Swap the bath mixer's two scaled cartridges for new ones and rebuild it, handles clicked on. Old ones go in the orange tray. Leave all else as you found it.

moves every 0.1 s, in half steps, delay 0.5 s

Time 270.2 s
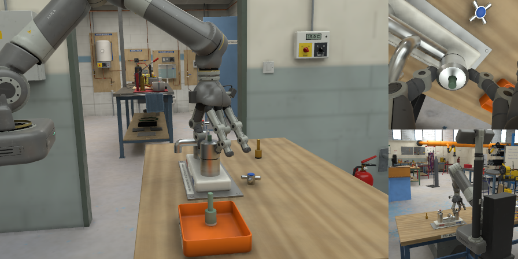C511 R509555482500600500561500421049t500461676i530611668m500534678r470611668e425442510

R500480500i500498501r500494502
hold
hold
hold
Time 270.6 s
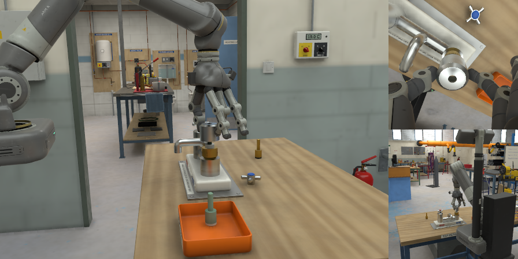C511 R509542482500600500561500421049t500462676i530602673m500534678r470601673e421437508

R519488485500512500500
R539482468500524500500
R556508454500528500500
R563538447500528500500
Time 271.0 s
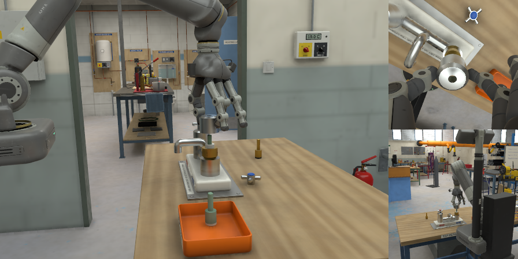C511 R509538482500600500561500421049t500462676i530600674m500534678r470594676e419436507

R565558447500526500500
R560566449500524498500
R556570452500522498500e567568486
R551572455500522498500
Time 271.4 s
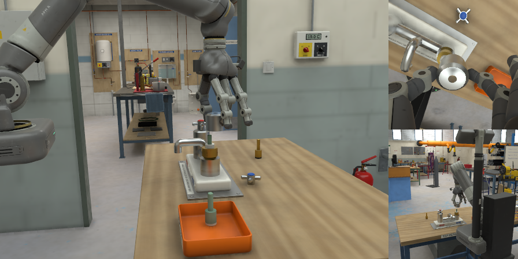C511 R515536478500600500551500414049t500462676i530600675m500534678r470594676e423438507

R549580459500522498500
R544582464501520496500
R530576474501516496500
R516566486498512498500
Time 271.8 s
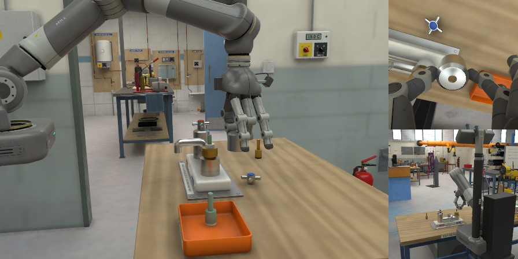C511 R528549466499600500533500406049t500462676i530600675m500534678r470594676e439452504

R507550495498506498500
R502536500
R498524500
R498518500
